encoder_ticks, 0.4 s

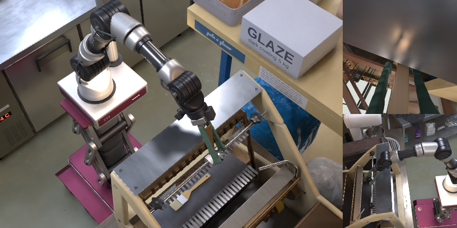R joints -5 23 -4 80 3 41 -35, 723 27 1401, 57 3 -82, -48 82 -31, 50. Torso joints 391. Camera 1167 -545 2651, -43 37 -82, 68 73 -3
1995,2306,2007,2963,2079,2517,1653,50,391

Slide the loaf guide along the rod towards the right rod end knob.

1961,2297,1968,2969,2080,2519,1774,50,391
